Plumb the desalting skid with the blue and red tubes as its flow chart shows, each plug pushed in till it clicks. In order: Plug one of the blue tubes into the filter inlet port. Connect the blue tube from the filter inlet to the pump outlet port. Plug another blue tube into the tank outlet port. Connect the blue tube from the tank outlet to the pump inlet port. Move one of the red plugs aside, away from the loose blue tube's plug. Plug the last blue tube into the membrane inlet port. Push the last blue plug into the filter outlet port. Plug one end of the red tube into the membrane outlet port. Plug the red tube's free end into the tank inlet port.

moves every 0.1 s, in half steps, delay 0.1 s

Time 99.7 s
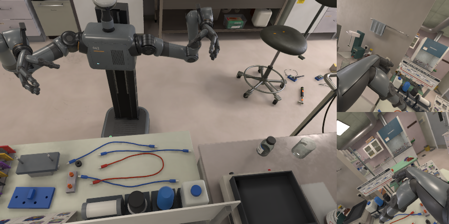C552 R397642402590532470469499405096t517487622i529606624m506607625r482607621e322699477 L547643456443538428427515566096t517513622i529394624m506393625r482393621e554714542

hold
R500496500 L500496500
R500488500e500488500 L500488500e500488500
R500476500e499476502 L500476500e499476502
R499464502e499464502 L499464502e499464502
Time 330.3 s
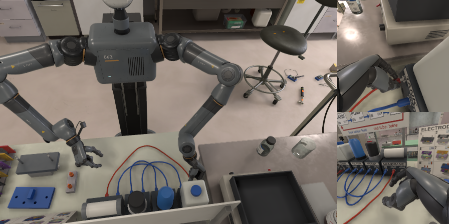C552 R431746368567574502503500400019t526520624i526572625m506540565r487538559e346645409 L546756345474577441412456481000t520467625i524443625m506460565r487462559e575646416

hold
hold
hold
L499500506
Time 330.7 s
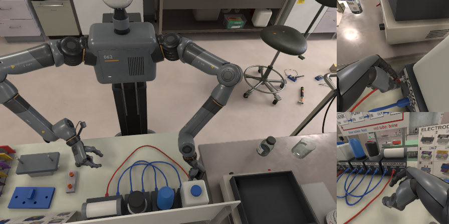C552 R431746368567574502503500400019t526520624i526572625m506540565r487538559e346645409 L546756345474577441412456481000t520467625i524443625m506460565r487462559e574647416

L498498518500498500500
L496498532501490494500
L492498541500478488500
L491502537498472486500
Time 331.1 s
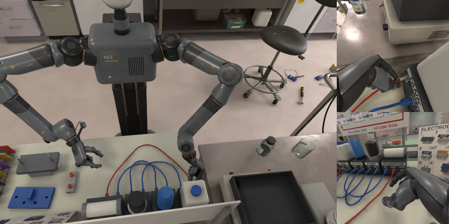C552 R431746368567574502503500400019t526520624i526572625m506540565r487538559e346645409 L546756347475577441413456480000t521467625i524443625m506460565r487462559e575646417

L495504525498470484500
L495504520500468482500
L496506516502468482500
L496508516502468484500
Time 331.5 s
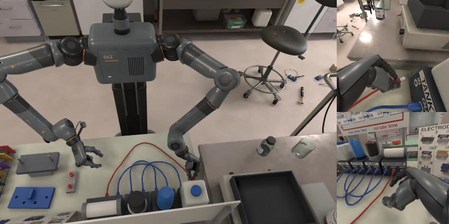C552 R431746368567574502503500400019t526520624i526572625m506540565r487538559e346645409 L545756355500578437415467459000t521467625i524443625m506460565r487462559e571650412

L498510514504468484500
L496512512504470482500
L497514510506470483500
L497516508506468485500
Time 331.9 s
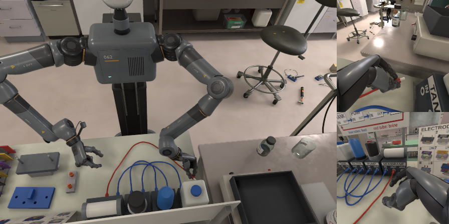C552 R431746368567574502503500400019t526520624i526572625m506540565r487538559e346645409 L546759358524577442424478439000t521467625i524443625m506460565r487462559e564656406

L495516505506468485500
L495516505508468485500
L497516504510470485500
L498520502510470487500
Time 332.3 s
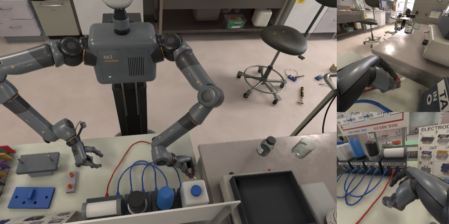C552 R431746368567574502503500400019t526520624i526572625m506540565r487538559e346645409 L546762359546576454439490422000t521467625i524443625m506460565r487462559e555664401

L495522503510472489500
L495520503507482493500
L498516502503492496500
L502510502
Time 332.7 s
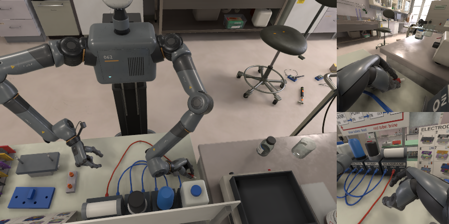C552 R431746368567574502503500400019t526520624i526572625m506540565r487538559e346645409 L545766360560574469454500411000t521467625i524443625m506460565r487462559e546672399

hold
L502506502t504496499i500499499
Lt506496499i500496500
R500500498 Lt507497499i500496500
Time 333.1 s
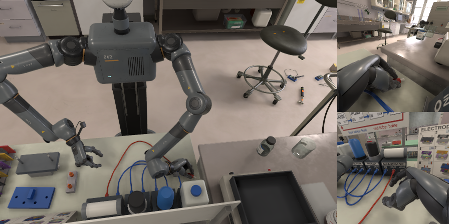C552 R431746368567574502503500400019t526520624i526572625m506540565r487538559e346645409 L545767361561573470456500410000t523467625i524442625m506460565r487462559e545673399

Lt506518499i501493500
Lt504517499i501493500
Lt499518499i501493500
Lt496508499i501493500
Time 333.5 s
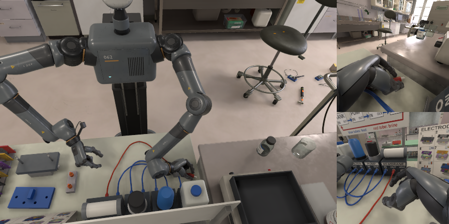C552 R431746368567574502503500400019t526520624i526572625m506540565r487538559e346645409 L546768361561574470455500410014t531477625i525434625m506460565r487462559e545674399

Lt495500500i500496500
Lt497496500
hold
hold
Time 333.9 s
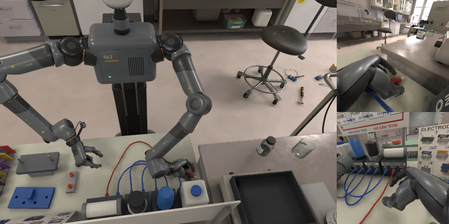C552 R431746368567574502503500400019t526520624i526572625m506540565r487538559e346645409 L546767361560574470455500411022t526482624i526428625m506460565r487462559e545673399

Lt500499500
Lt500499500
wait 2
L492500499500486500500
L486500498500472500500
L488502498500478500500
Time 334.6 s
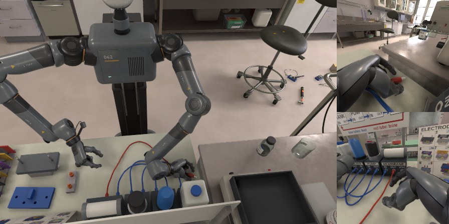C552 R431746368567574502503500400019t526520624i526572625m506540565r487538559e346645409 L545767361562574474462500408019t526480624i526428625m506460565r487462559e544674399

hold
hold
hold
hold
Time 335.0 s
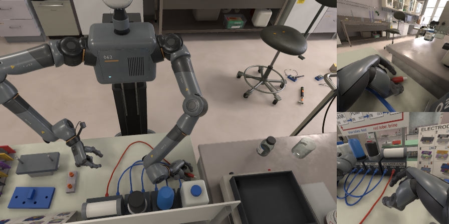C552 R431746368567574502503500400019t526520624i526572625m506540565r487538559e346645409 L544768361564574478468500405019t526480624i526428625m506460565r487462559e542676399

hold
Lt500498500i500502500
Lt499483501i499507501
Lt499483501i499507501
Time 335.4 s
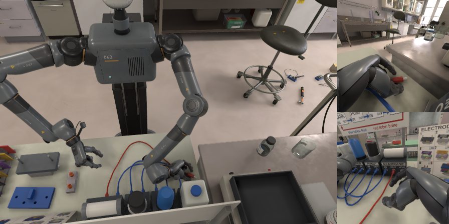C552 R431746368567574502503500400019t526520624i526572625m506540565r487538559e346645409 L544768361564574478468500405019t526479624i526429625m506460565r487462559e542676399

Lt499486500i499509500
Lt499485497i499509499
L500500500t499486495i499508498
Lt499490496i499510497
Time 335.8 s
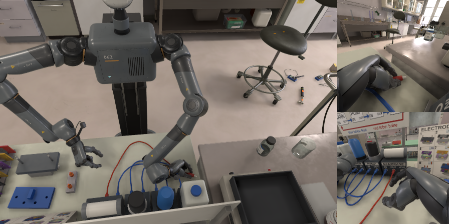C552 R431746368567574502503500400019t526520624i526572625m506540565r487538559e346645409 L544768361564574478468500405000t525464625i525437626m506460565r487462559e542676399

Lt499494497
hold
Lt501494497i499510497
Lt502492496
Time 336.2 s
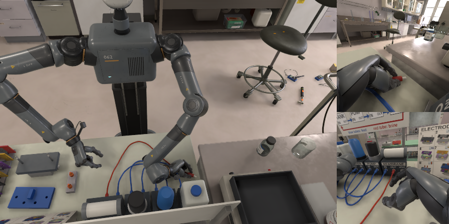C552 R431746368567574502503500400019t526520624i526572625m506540565r487538559e346645409 L544768361564574478468500405000t524463624i525438626m506460565r487462559e542676399

Lt503490496
hold
L500492500495502503500e512484498
L502484500489506507500e529470498
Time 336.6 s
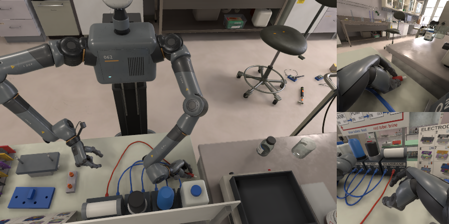C552 R431746368567574502503500400019t526520624i526572625m506540565r487538559e346645409 L544768361564574478468499405000t526464623i525438626m506460565r487462559e542676399

L504476499481510509500
L504472499478516513500
L505474497480522513500
L505478497482526512500
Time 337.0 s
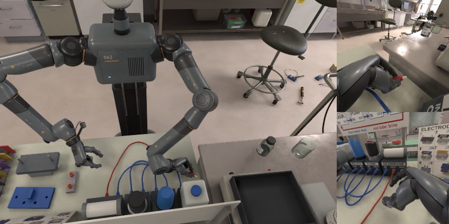C552 R431746368567574502503500400019t526520624i526572625m506540565r487538559e346645409 L544762360554575461459483410000t526464623i525438626m506460565r487462559e551668400

L505480495485528510500
L505484495488530511500
L505488495490532511500
L505490495491534509500
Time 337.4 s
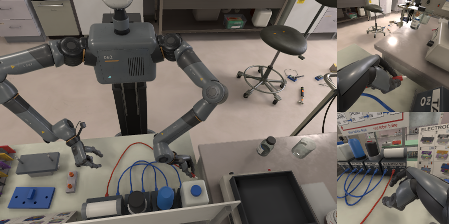C552 R431746368567574502503500400019t526520624i526572625m506540565r487538559e346645409 L544759358540574446445472422000t526464623i525438626m506460565r487462559e560660404

L505494495493534507500
L505496495495534507500
L503496492495534507500
L503496492495534507500
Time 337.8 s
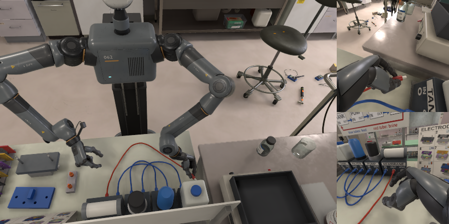C552 R431746368567574502503500400019t526520624i526572625m506540565r487538559e346645409 L544757357517572433427464442000t526464623i525438626m506460565r487462559e567655409

L503498492497534508500
L503500492497534508500
L503500492497534508500
L503500494499532506500
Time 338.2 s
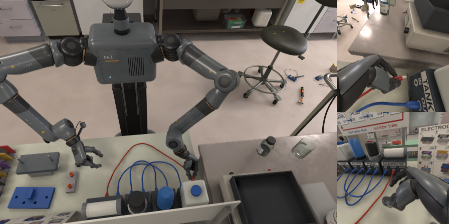C552 R431746368567574502503500400019t526520624i526572625m506540565r487538559e346645409 L544757355498571430418459460000t526464623i525438626m506460565r487462559e572652414

L503500496499528506500
L501502496499520504500
L500502498500512502500
Le502494502
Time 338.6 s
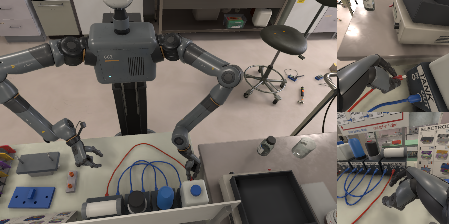C552 R431746368567574502503500400019t526520624i526572625m506540565r487538559e346645409 L543757354481571432413455478000t526464623i525438626m506460565r487462559e576650418

hold
hold
L503498492502506500500
L504494484502514500500
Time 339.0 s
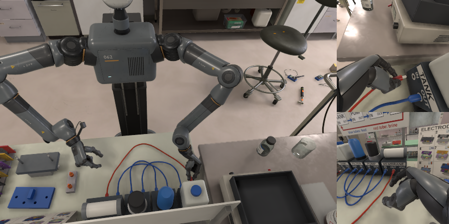C552 R431746368567574502503500400019t526520624i526572625m506540565r487538559e346645409 L543757354479571432413455480000t526464623i525438626m506460565r487462559e576649418

L507494481504516501500
L507494481504516501500
L504496482504510501500
L502498486
